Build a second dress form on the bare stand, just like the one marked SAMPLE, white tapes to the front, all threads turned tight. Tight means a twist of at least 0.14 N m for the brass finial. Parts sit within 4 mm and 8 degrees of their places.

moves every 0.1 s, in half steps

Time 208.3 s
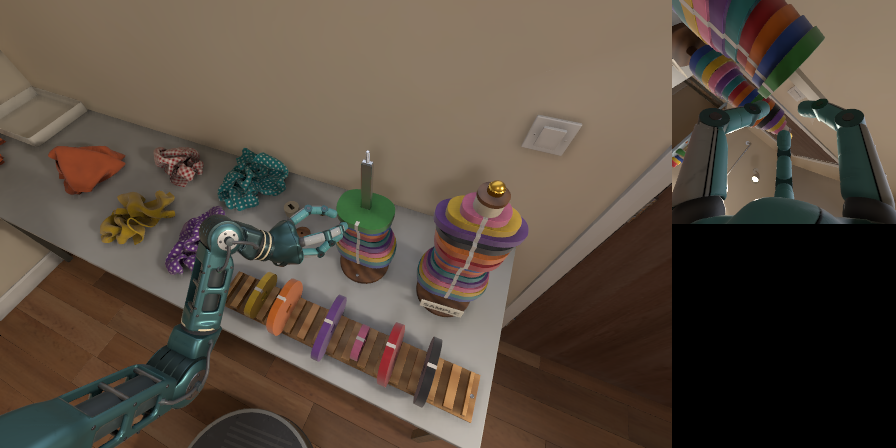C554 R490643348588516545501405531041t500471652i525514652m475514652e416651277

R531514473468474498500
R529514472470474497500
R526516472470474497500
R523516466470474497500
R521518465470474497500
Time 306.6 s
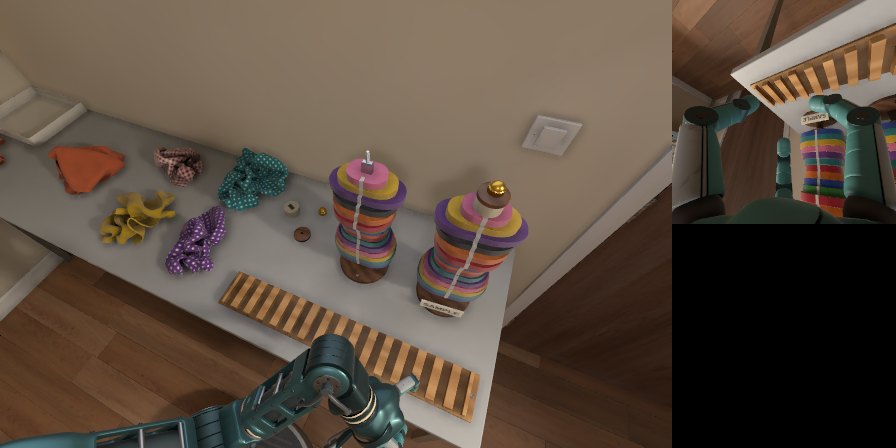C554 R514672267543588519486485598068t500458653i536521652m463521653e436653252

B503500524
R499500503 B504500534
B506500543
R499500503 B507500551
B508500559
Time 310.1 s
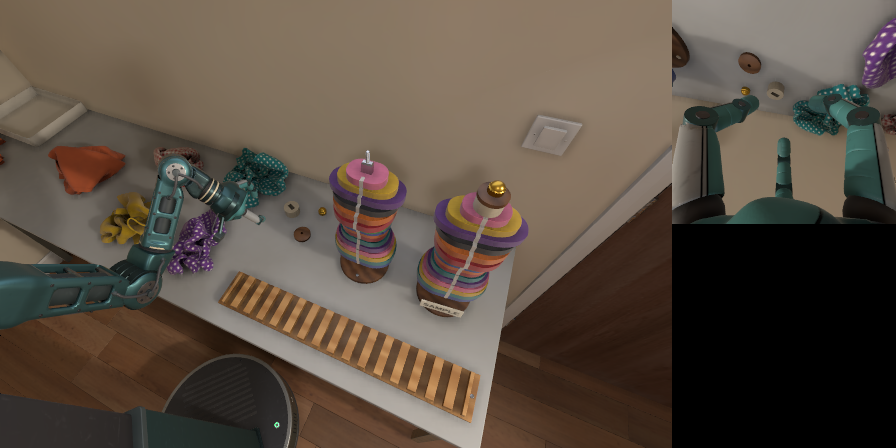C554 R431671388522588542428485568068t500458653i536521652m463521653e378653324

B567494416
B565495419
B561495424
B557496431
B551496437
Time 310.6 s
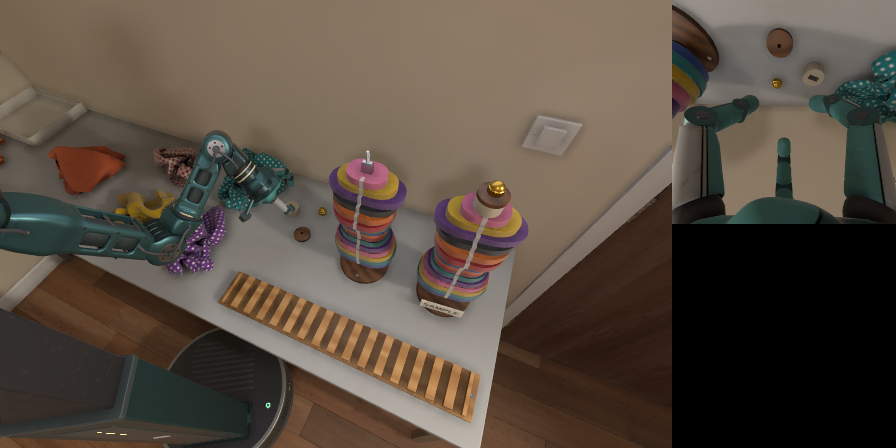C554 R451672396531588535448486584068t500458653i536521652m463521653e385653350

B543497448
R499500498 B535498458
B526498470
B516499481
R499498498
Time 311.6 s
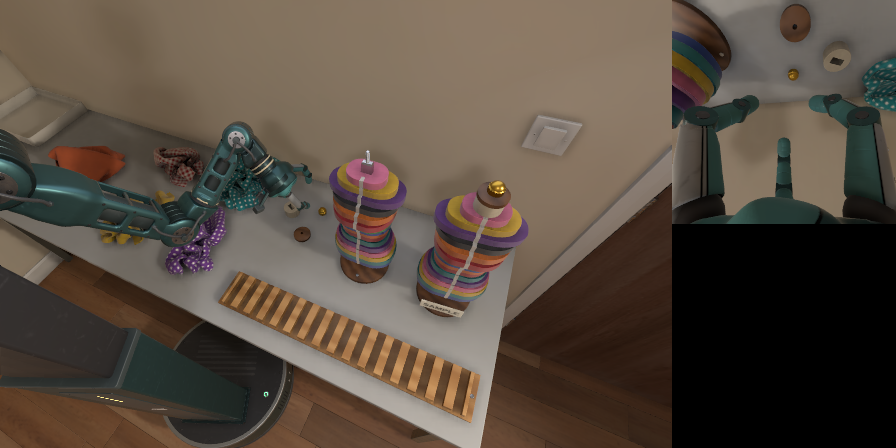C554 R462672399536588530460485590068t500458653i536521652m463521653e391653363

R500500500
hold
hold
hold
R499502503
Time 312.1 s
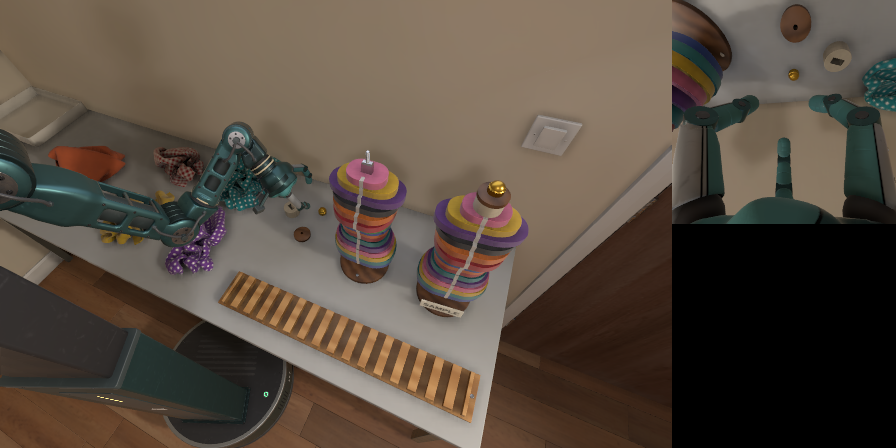C554 R463672399536588530460485591068t500458653i536521652m463521653e391653363

R500510509497498504500
R497520517494494505500
R494536529487490511500
R489554541483486515500
R483566551478484520500
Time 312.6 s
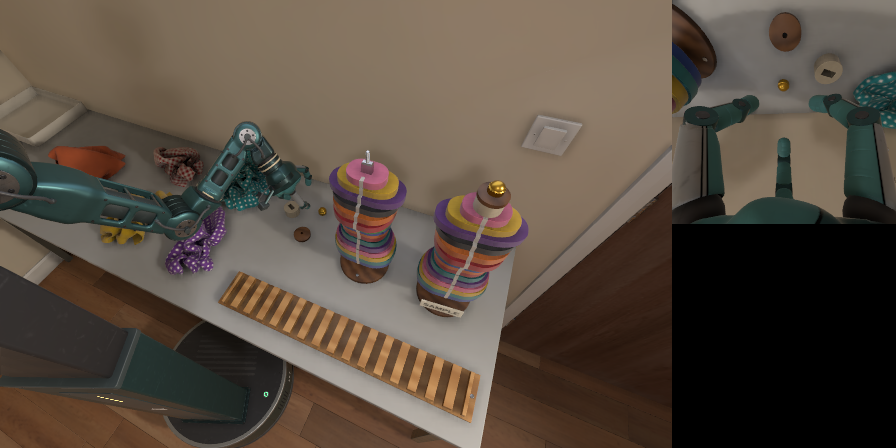C554 R461681405526594524454490588068t500458653i536521652m463521653e392651366

R475572554477482522500
R468572549476480523500
R463570543477480522500
R459562534478482520500
R461552526479484517500
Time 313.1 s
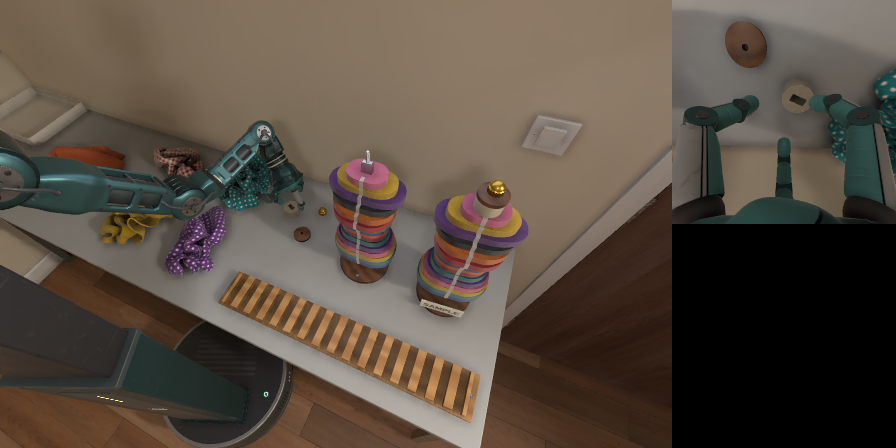C554 R451699416504600506441498581068t500458653i536521652m463521653e395645377

R470538517486488512500
R481524512491492509500
R489512505495496504500
R496502502
hold
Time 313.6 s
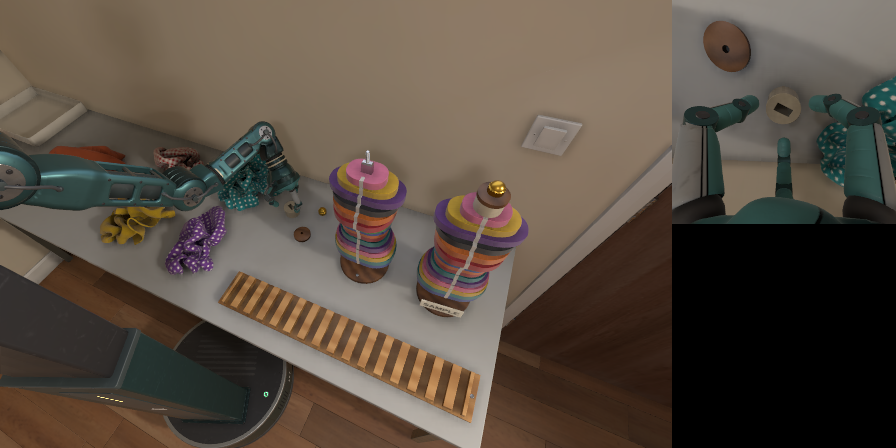C554 R448703418499600499437500578068t500458653i536521652m463521653e395642381

hold
hold
R501504502
R500512504
R500520504
R500526504
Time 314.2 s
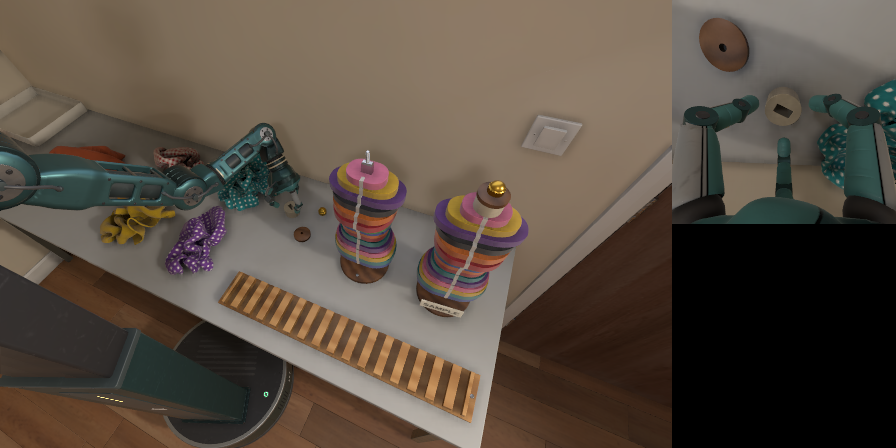C554 R448705418499600499437500578068t500458653i536521652m463521653e395641382

R501530502
R500530500
R500522500
R500514500
hold
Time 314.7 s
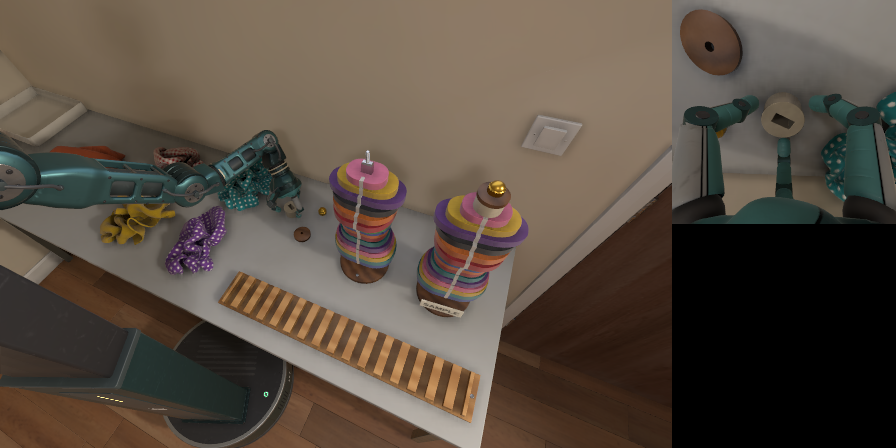C554 R448712419499600499437500578068t500458653i536521652m463521653e396640383

R500502500
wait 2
Rt500503500i498499500m503498500
Rt500505500i496498500m505497500
Rt500505500
Rt500505500i496498500m505497500
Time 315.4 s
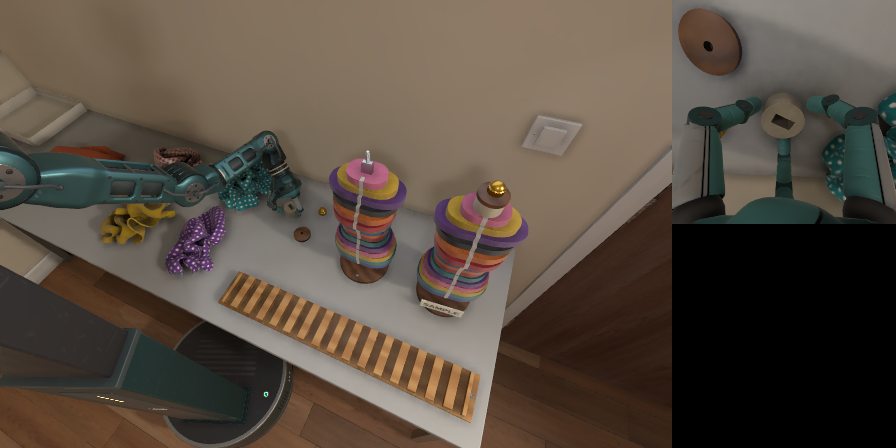C554 R448712419499600499437500578061t500461653i534520652m466519653e396640383

Rt500505500i496498500m505497500
Rt500505500i496498500m505497500
Rt500505500i496498500m505497500
Rt500501500i496498500m501500500
Ri496498500
Rt500504499i497498499m505497498
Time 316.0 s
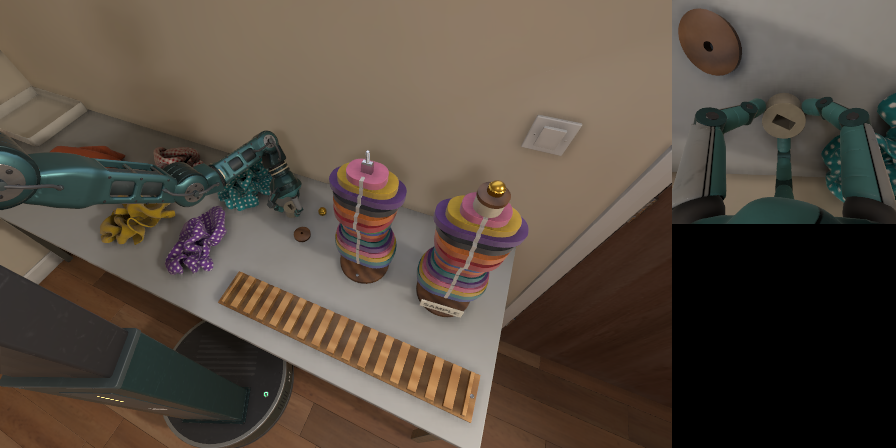C554 R448712419499600499437500578050t500467653i529516653m471517653e396640383

Rt500507498i495497498m508495497
R500494500
R500486500m507496498
R504470498501500502500
R507454496502500504500
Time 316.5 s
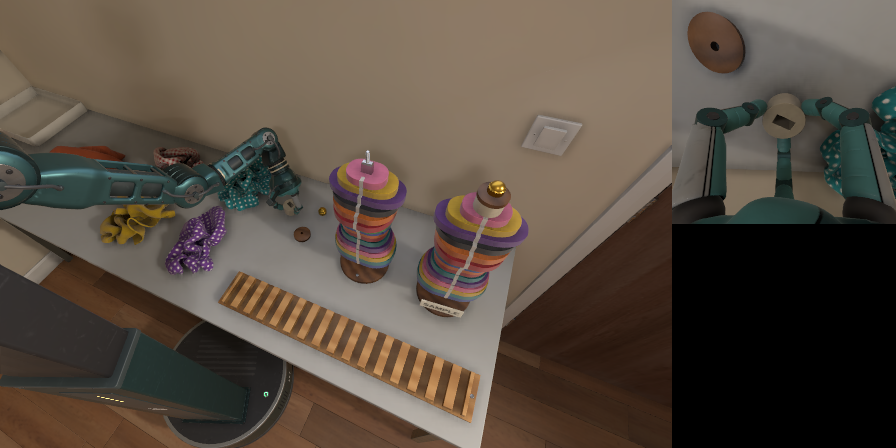C554 R448708419498600500437499578047t500469652i528516652m473516652e396640382

R516436492504502509500
R526424485505502515500
R540414482507502519500
R549408482508500516500
R557406485510496511500
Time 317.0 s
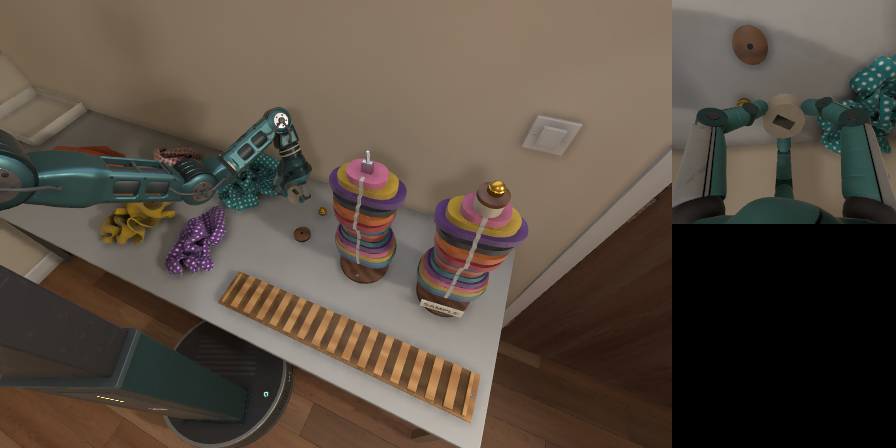C554 R455689415487599505439488578046t500469652i528516652m473516652e404636381

R559406489509490505500
R561408488506488499500
R563408487505486496500
R560408482505484493500
R558408478505484493500
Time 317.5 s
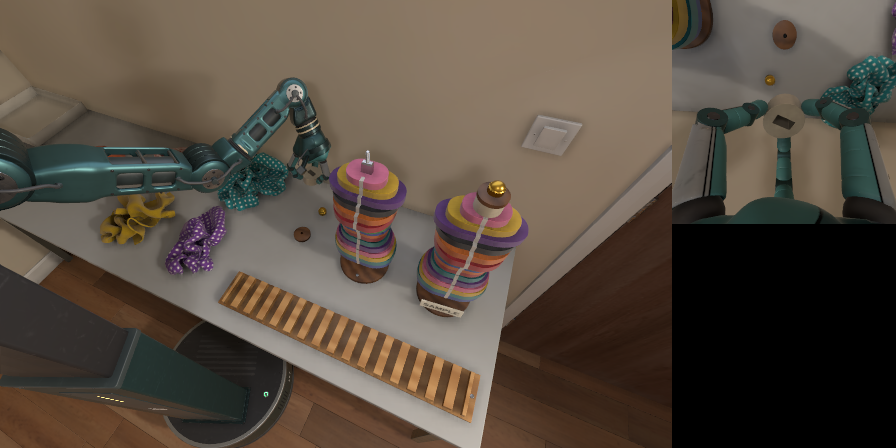C554 R472663411487599510429484569046t500469652i528516652m473515652e416625381

R557408474503486492500
R555406471503486492500
R550406466502486490500
R549406463499486489500
R544408458499486489500
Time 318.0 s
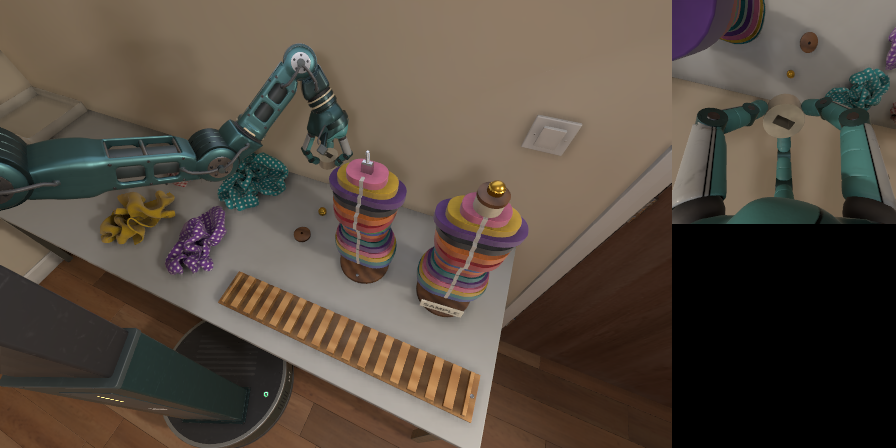C554 R486639403494599510420489559046t500470652i528516652m473515652e425613378

R543408456499486489500
R539408452496486488500
R536406451495488489500
R533408448494488487500
R531408445494488487500
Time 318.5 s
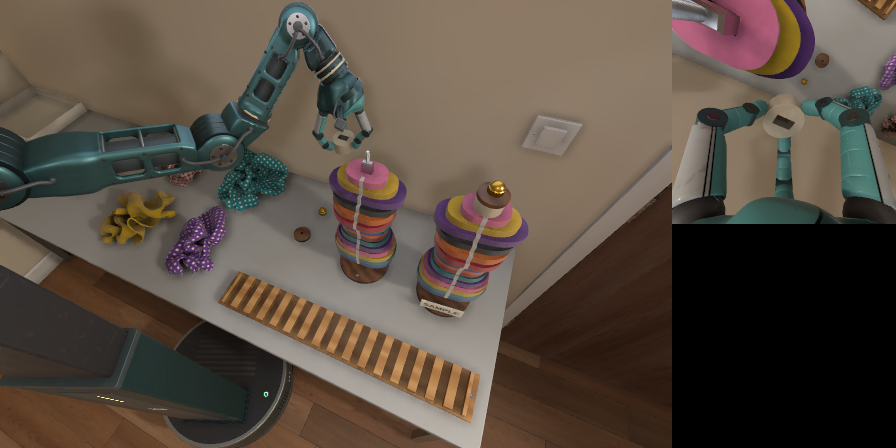C554 R496616390503600506413500550045t500470652i528516652m474515652e433602374

R525408443494488487500
R525410441492490488500
R524424439492492493500
R526444440493494499500
R530470443495498507500
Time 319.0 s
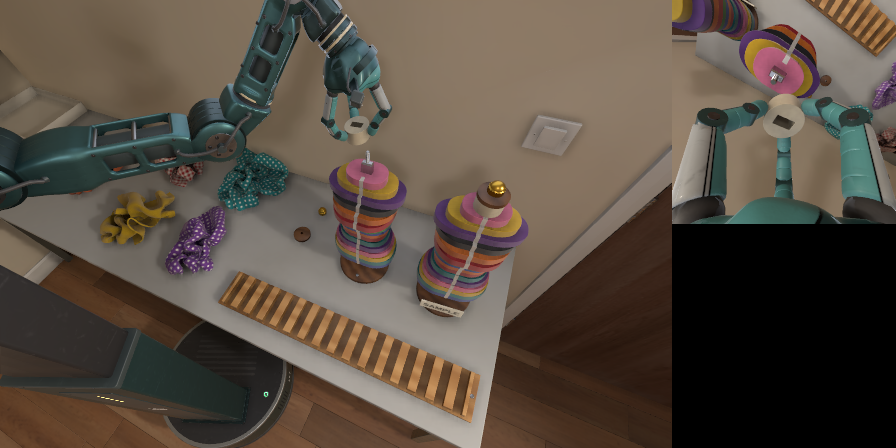C554 R503597375508600501410507543045t500470652i528516652m474515652e439589367

R531492449495502513500
R524506463496504515500
R517510476498502510500
R508508489500502504500
hold
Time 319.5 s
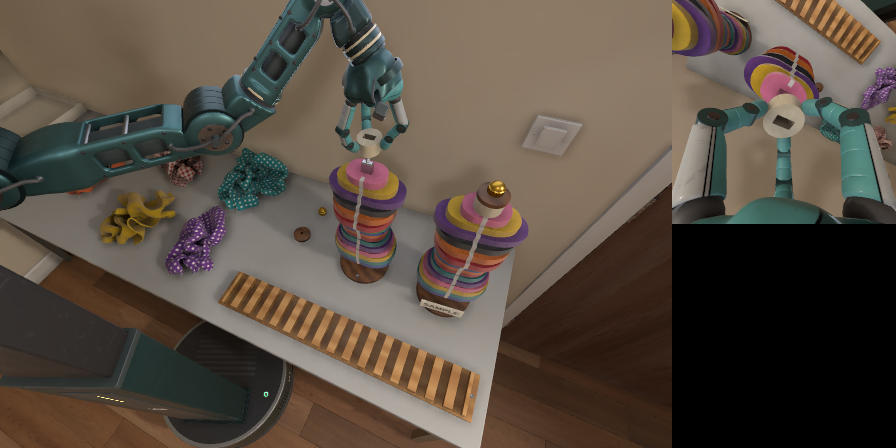C554 R507598367499600499411499545045t500470652i528516652m474515652e441580361

hold
hold
hold
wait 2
R498504501t500503499i495497498m505498499
R498510501
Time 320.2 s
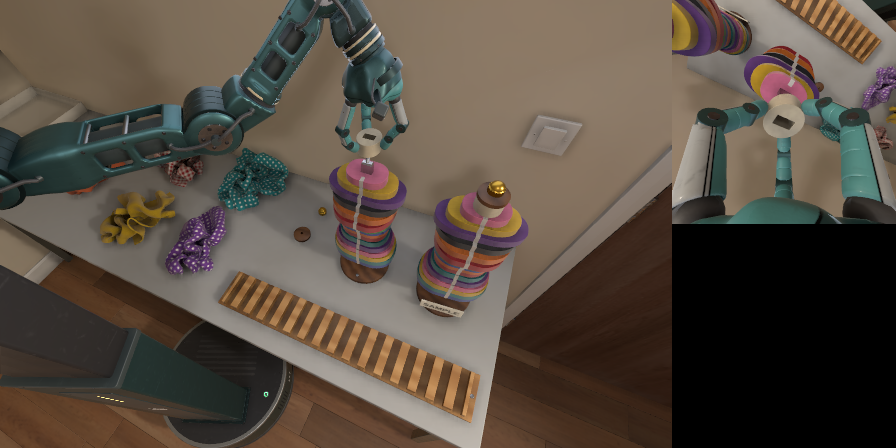C554 R507598368499600499411500545045t500470652i528516652m474515652e441580362

R498522501
R498530501500498500500
R498536501
R500534500
R500528500
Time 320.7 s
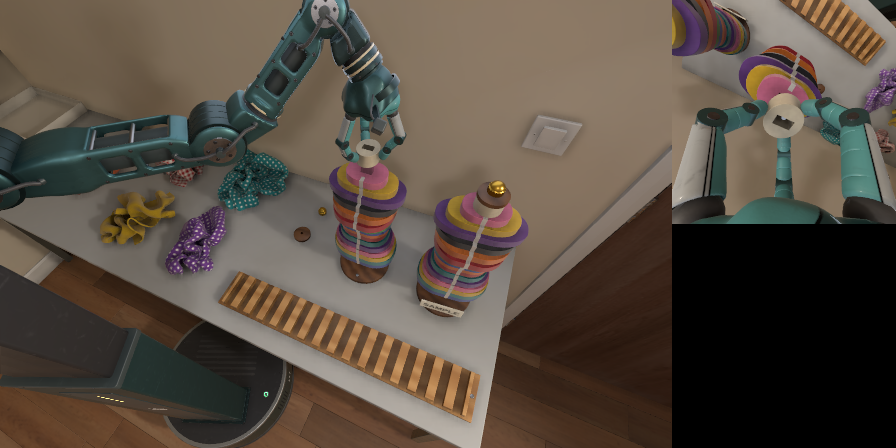C554 R507606368499600499410500544045t500469652i527516652m473515653e441587361

R497522499
R497520499
R499522498
R500526500
R502528499
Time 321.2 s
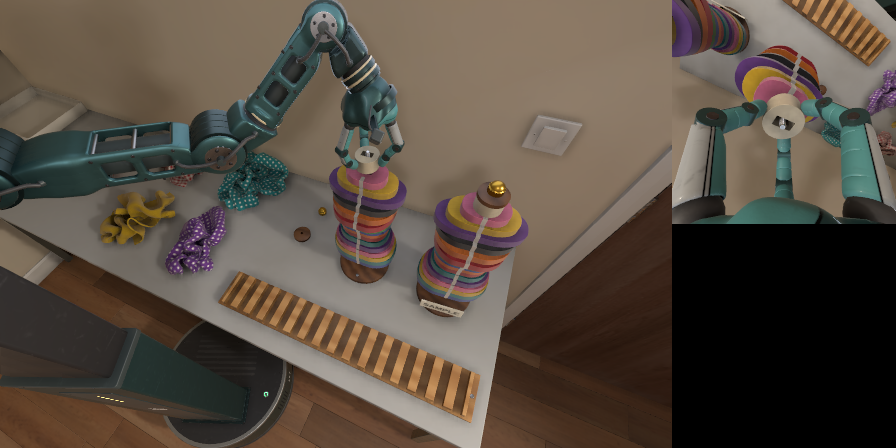C554 R507610368499600499410500544046t500469652i527516651m473516653e440592361

R502518499
R500510500
hold
hold
hold
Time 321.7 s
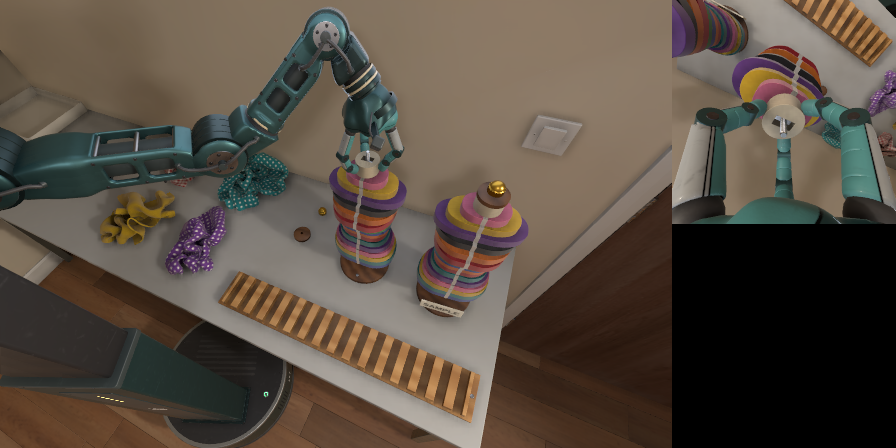C554 R507612368499600499410500544046t500468652i527516651m473516653e440593361

Rt500502499i498499499m503498499
Rt500499500i499500500m501500500
Ri501500500m499500500
Rt500498500i501501500m498501500
Rt500498500i502501500m498501500
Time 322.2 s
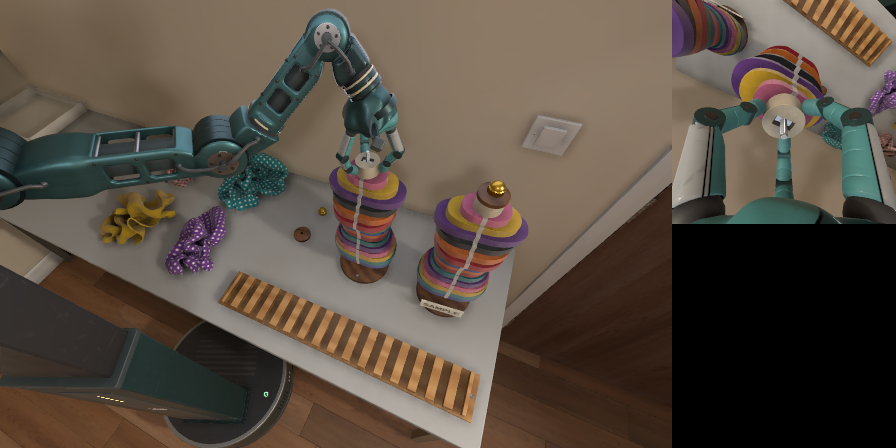C554 R507613368499600499410500544050t500466652i529517651m471517653e440593361

Rt500497500i502501500m497501500
Rt500492500i508504501m492504500
Rt500492500m492505500
hold
Rt500497500
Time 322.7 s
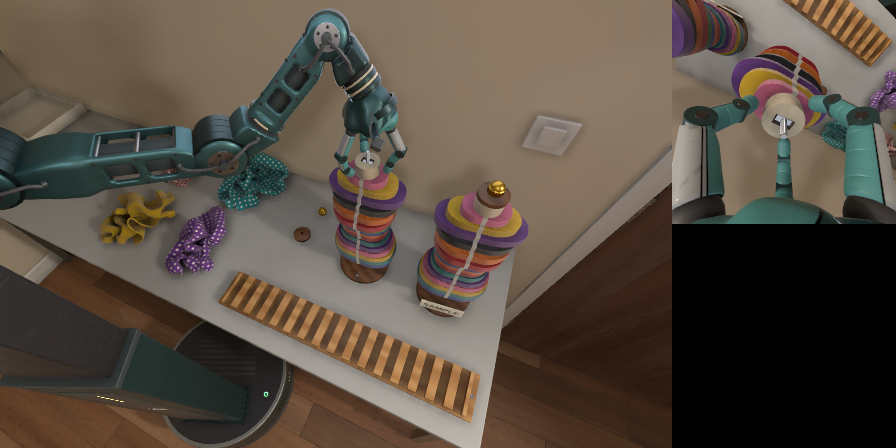C554 R507613368499600499410500544067t500458653i536521652m463521653e440593361

hold
Ri501501500
R500496500
R500488500
R497476504
R493462508499498498500
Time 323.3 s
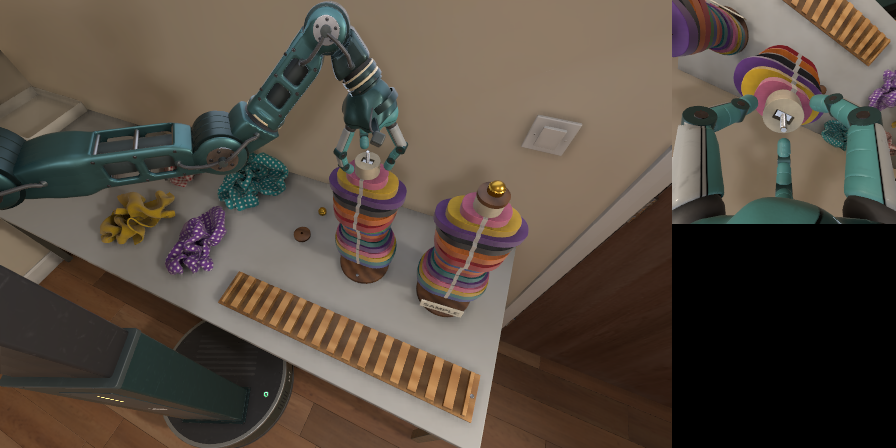C554 R507611368499600499410500544070t500457652i537522652m462522653e440592361

R486454525494494496500
R475450544489490492500
R465458564487488491500
R457474577486486489500
R457504579489490492500
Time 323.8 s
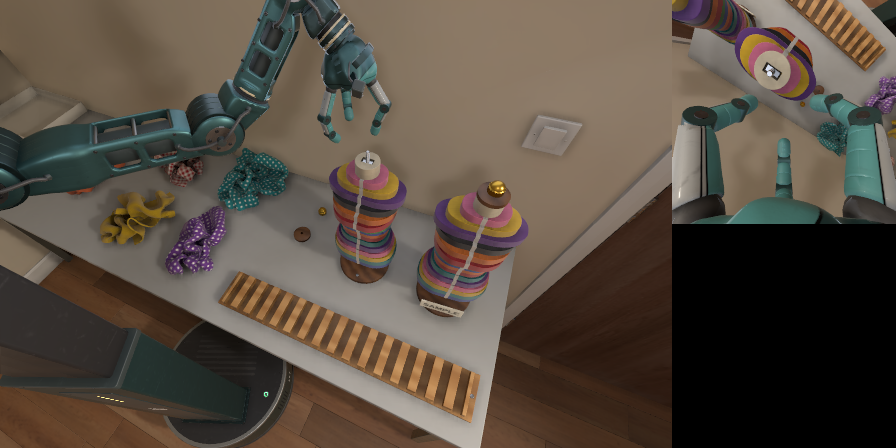C554 R499600382507599489407511535070t500457652i537522652m462522653e437590372

R461538570496498497500
R468566558504506503500
R472586547510510506500
R472598543512514507500
R468602540513516509500
